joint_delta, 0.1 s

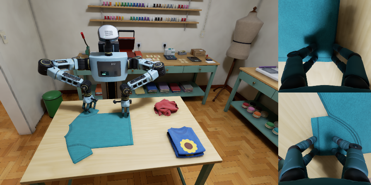R joints 111 52 -127 136 85 -67 112, 327 -167 16, 0 0 -100, 85 -52 0, 37, tips 19 -27 131, 19 27 131, -19 27 131, -19 -27 131. L joints 101 38 -115 115 90 -70 74, 403 115 16, 0 0 -100, -100 1 0, 38, tips 19 27 131, 19 -27 131, -19 -27 131, -19 27 131. Torso joints 618. Base. Camera 1333 63 788, -84 14 -53, 14 99 4

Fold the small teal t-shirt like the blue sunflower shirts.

R493497496496492505501501t500499500i500501500m500501500r500499500 L494498497496496504499499t500500500i500500500m500500500r500500500 B500500500
